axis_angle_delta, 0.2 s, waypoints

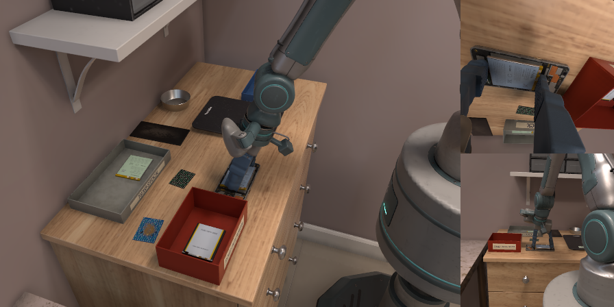R 509 176 875, 27 11 -96, 4 99 13, 75. Camera 303 772 1479, 26 -73 -64, -94 -34 0

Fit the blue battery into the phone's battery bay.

position: 0.0 0.0 0.0; gripper: 8.0
